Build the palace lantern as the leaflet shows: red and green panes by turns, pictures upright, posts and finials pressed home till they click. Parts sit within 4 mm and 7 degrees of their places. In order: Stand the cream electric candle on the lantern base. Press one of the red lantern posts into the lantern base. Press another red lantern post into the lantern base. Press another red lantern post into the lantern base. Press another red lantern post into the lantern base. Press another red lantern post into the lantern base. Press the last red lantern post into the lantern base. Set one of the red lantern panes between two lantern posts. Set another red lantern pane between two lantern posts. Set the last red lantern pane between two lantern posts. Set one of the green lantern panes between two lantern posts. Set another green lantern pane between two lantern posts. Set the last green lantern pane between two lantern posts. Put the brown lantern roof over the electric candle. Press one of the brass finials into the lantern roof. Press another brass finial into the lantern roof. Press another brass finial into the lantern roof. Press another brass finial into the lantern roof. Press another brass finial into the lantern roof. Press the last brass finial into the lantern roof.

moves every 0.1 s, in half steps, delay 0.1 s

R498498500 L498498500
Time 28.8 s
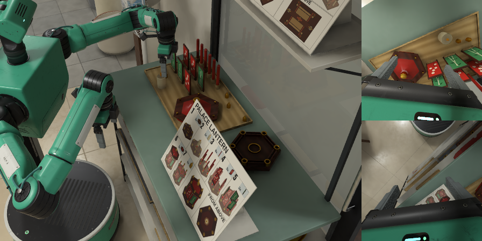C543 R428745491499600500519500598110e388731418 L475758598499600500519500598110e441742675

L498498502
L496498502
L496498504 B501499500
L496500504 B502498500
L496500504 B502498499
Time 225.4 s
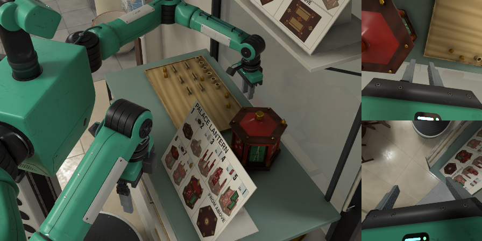C543 R466689392499600500531500595110e417674325 L551759554501600500462500593030e476692606

L470556576
L473560576
L474564574
L474566572
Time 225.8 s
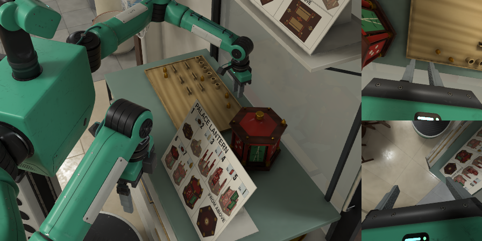C543 R466689392499600500531500595110e417674325 L545772571500600500462500593030e466695614

L475566562
L476564549
L484552529
L492538509e511502494
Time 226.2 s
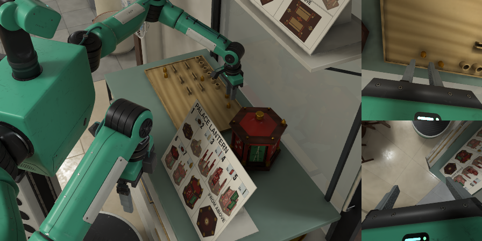C543 R466689393499600500531500595110e417674325 L540787584500600500462500593030e460696618

L497520500
hold
hold
hold
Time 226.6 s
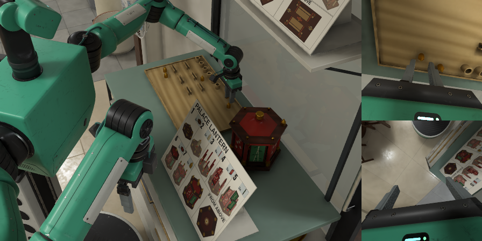C543 R466689392499600500531500595110e417674325 L540791585500600500462500593030e461697617

hold
hold
L498496496
hold
L498496496
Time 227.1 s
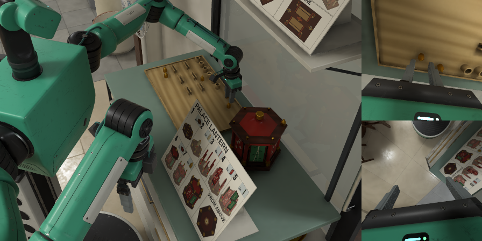C543 R466689393499600500531500595110e417674325 L540791585500600500462500593030e461697617

hold
hold
L496508499
L494522497
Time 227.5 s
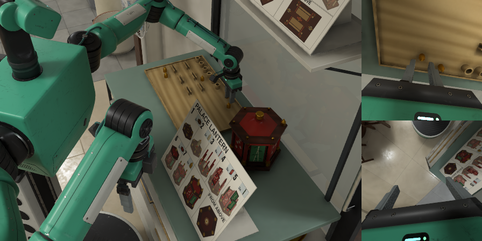C543 R466689393499600500531500595110e417674325 L540791584501600500462500593030e461697617

L494532497
L496534499
L497530500
L499520499500500500500
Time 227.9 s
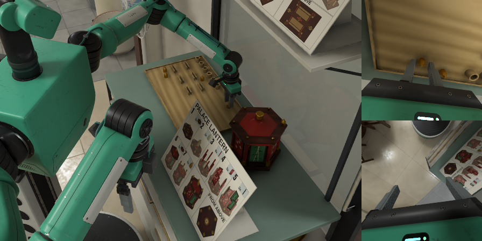C543 R466689392499600500531500595110e417674325 L539798584500600500462500593030e463698616

L497510497
hold
L497496500
L497496500500500500470
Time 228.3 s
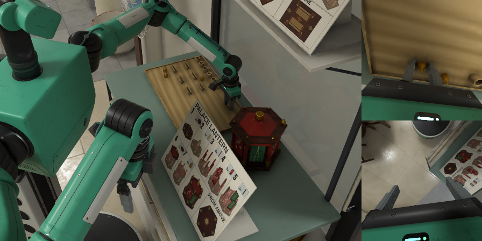C543 R466689392499600500531500595110e417674325 L539801584500600500462500593030e464700615

hold
hold
L499496499
hold
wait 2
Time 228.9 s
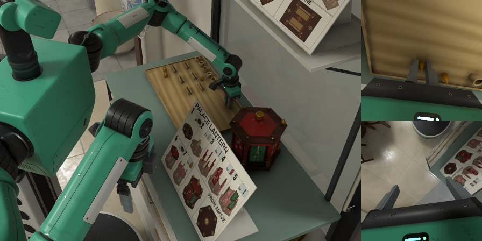C543 R466689392499600500531500595110e417674325 L539801584500600500462500593017e464700615

L499478499
L500456494
L509438478
L523428458
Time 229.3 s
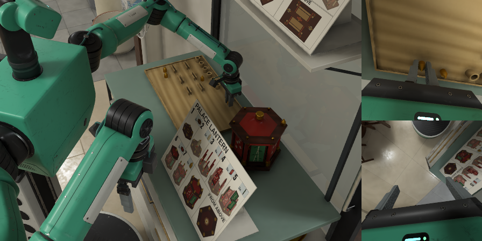C543 R466689393499600500531500595110e417674325 L540795583500600500462500593017e463698616

L532428445
L538430439
L539428438
L539428438e544486467
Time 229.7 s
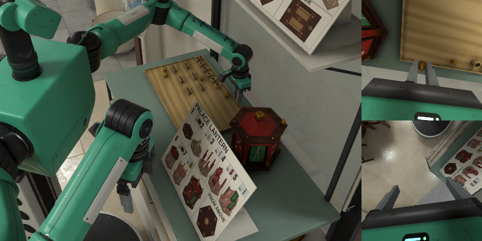C543 R466689392499600500531500595110e417674325 L548779571500600500462500593017e467697613

L539430441
L541428442
L542430441
L543432436
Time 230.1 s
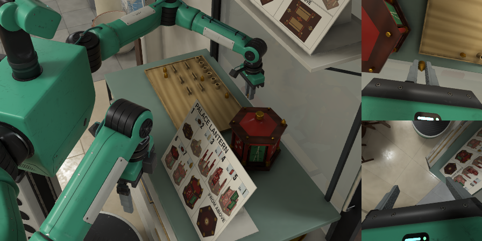C543 R466689393499600500531500595110e417674325 L557764559500600500462500593017e476694606

L544444432
L544458429
L539478432e549494439
L529498445e542496446
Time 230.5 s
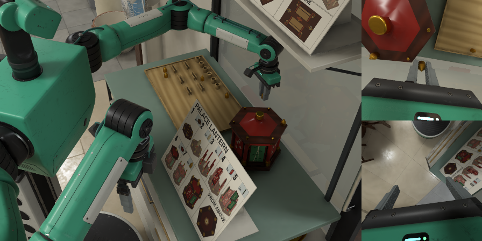C543 R466689392499600500531500595110e417674325 L568754544500600500462500593017e487692595

L516516468
L502522489
L497514500
hold
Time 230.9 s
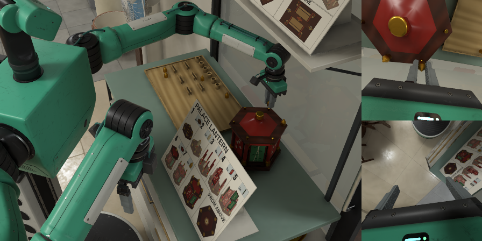C543 R466689392499600500531500595110e417675325 L571757538500600500462500593017e492692588

L497498500
hold
hold
L499502499
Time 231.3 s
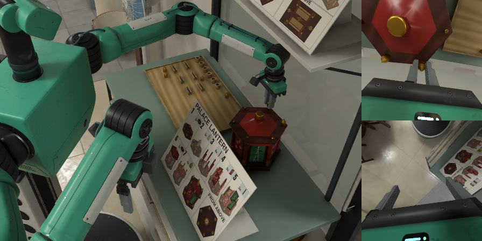C543 R466689392499600500531500595110e417675325 L571758538500600500462500593017e492693588

L499506499
L499506499
L497506497
L496506499
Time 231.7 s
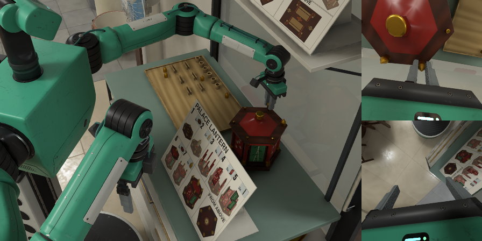C543 R466689392499600500531500595110e417675325 L571759538500600500462500593017e493693588

L497508500
L497508500
L499508499
L499508499
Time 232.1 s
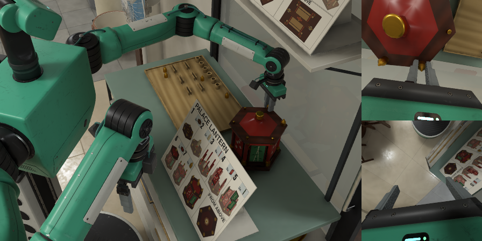C543 R466689392499600500531500595110e417675325 L571762538500600500462500593017e493694588

L497510500
L496510499
L496514499
L497518500
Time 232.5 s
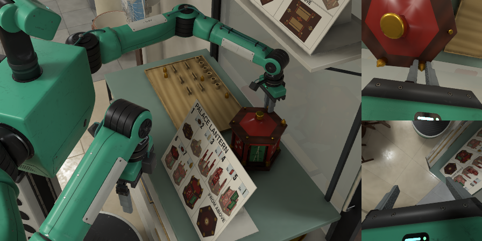C543 R465689392499600500531500595110e417675325 L571763538501600500462500593017e493695587

L500500500500500500500
L499500499
hold
L497500500500500500500
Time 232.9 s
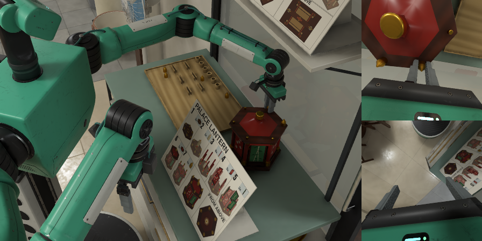C543 R466689392499600500531500595110e417675325 L572763538500600500462500593017e493695587

hold
hold
L497500500500500500510
L496500499500500500509
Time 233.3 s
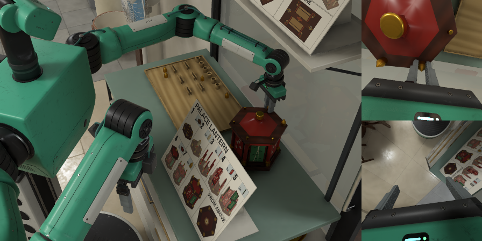C543 R466689392499600500531500595110e417675325 L571763538500600500462500593020e493695587

L496498499
L497480500
L497460500
L492440509
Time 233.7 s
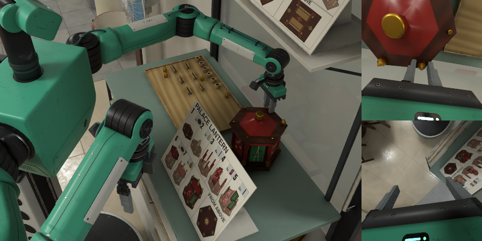C543 R466689392499600500531500595110e417675325 L572761538500600500462500593026e493695588

L485426525
L473438552
L460470575
L453502585e454498558
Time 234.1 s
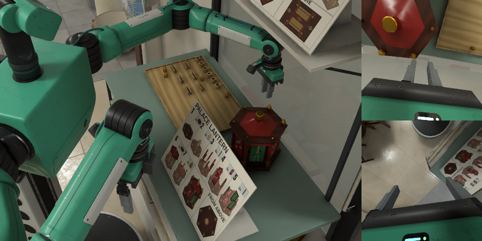C543 R466689392499600500531500595110e417675325 L567748546501600500462500593026e488691593

L453528582499500501504e451502555
L453546579
L456554576501500501500
L457556572
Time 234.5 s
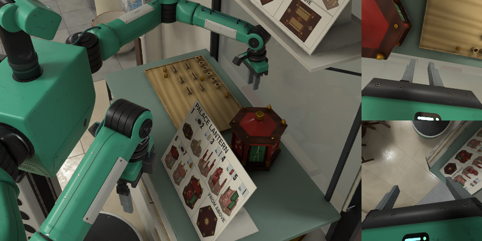C543 R466689393499600500531500595110e417675325 L557756564500600500462500593030e476691607

L457560572
L457560575
L457558575
L460556575
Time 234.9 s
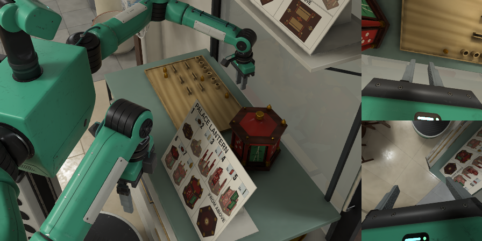C543 R466689393499600500531500595110e417675325 L548769581500600500462500593030e465694615

L462554576
L464556571
L470558562
L480554542
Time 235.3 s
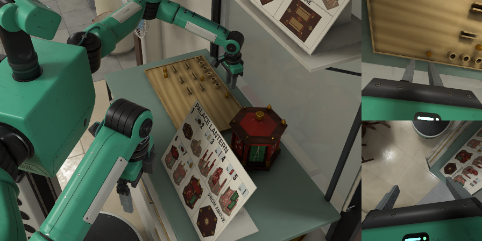C543 R466689393499600500531500595110e417675325 L540782597500600500462500593030e456695620

L492544517
L497526503
hold
L497498497
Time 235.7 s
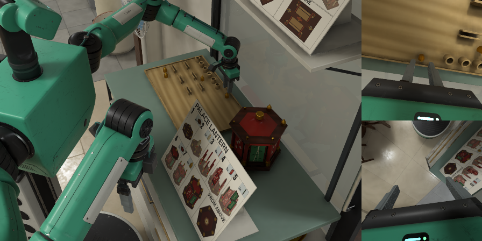C543 R466689392499600500531500595110e417675325 L539791601499600500462500593030e456697620

hold
hold
L497512497
L497532497
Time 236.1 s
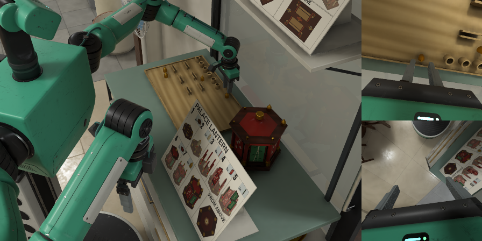C543 R466689393499600500531500595110e417675325 L539791601500600500462500593030e456697620

L497542497
L497540497
L497524497
hold
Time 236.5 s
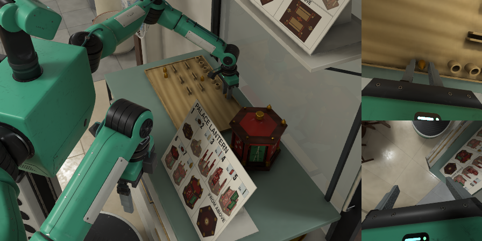C543 R466689393499600500531500595110e417675325 L539800601499600500462500593030e459699618

L497498500
L497496500500500500470
Le506494497
hold
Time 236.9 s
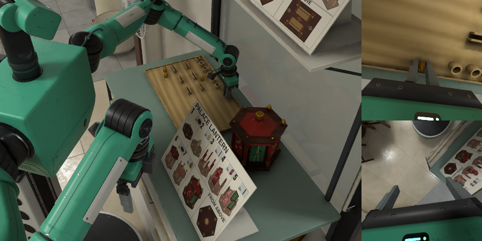C543 R466689392499600500531500595110e417675325 L539801601499600500462500593017e459699618

hold
hold
hold
L497476497
L498454493
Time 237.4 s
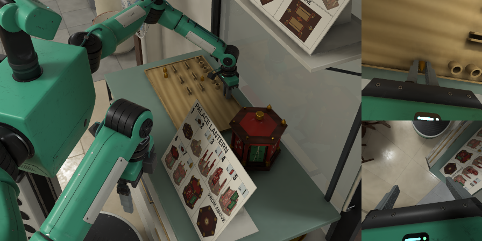C543 R466689393499600500531500595110e417675325 L539801601500600500462500593016e460699618

L503436473
L511428447
L519430430
L527432421500500500500
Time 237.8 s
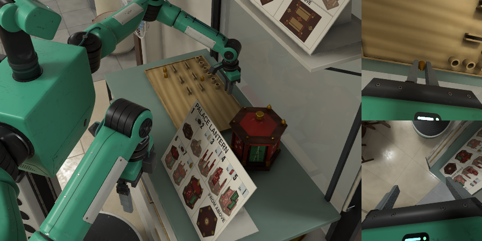C543 R465689393499600500531500595110e417675325 L540789595500600500462500593016e458696619

L531436420
L531440423
L533440421e550492467
L534440420e550486464
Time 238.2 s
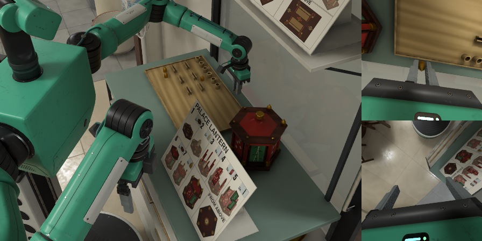C543 R466689392499600500531500595110e417675325 L547775578500600500462500592016e465696615

L535440418
L535444418
L535444418
L534446417
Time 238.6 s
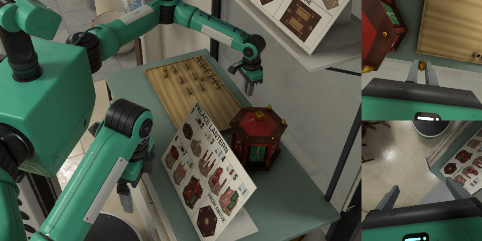C543 R466689392499600500531500595110e417675325 L556762560500600500462500592016e476693607

L534448414
L531452411
L530456410
L528460406e551482428
